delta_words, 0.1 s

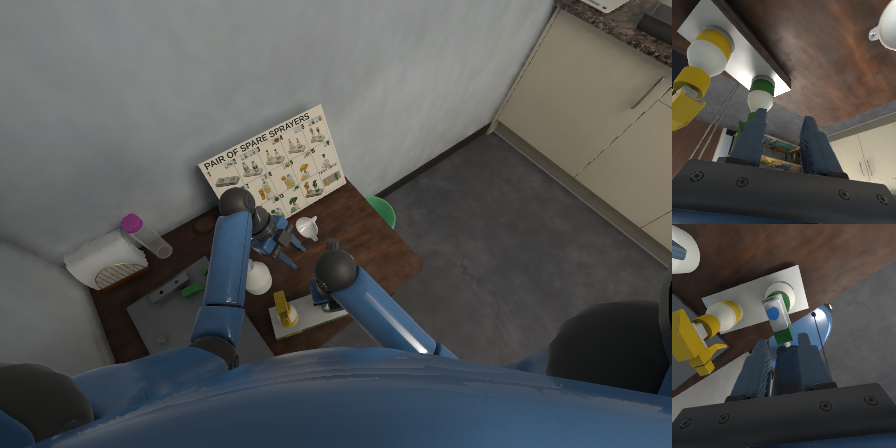R -9 772 208, -4 100 3, 98 3 21, 33. L -108 786 326, 47 86 -18, 41 -4 91, 40. Base. Camera 990, 0 88 47, 100 0 0

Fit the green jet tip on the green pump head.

R up 10 away 2 tipaway 1 cw 17 tipleft 6 open 40 L left 41 up 6 away 50 tipaway 5 tipleft 6 close 7 B500500500
